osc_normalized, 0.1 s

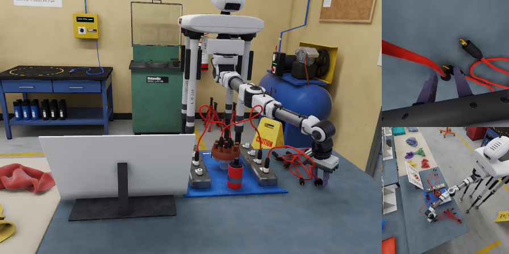R 896 246 30, -13 21 -97, -86 -50 1, 32. Base. Camera 1870 -416 605, -93 14 -33, 14 99 4

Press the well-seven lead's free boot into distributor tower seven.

[0.000, 0.000, 0.000, 0.000, 0.000, 0.000, 0.99, 0.000, 0.000, 0.000]
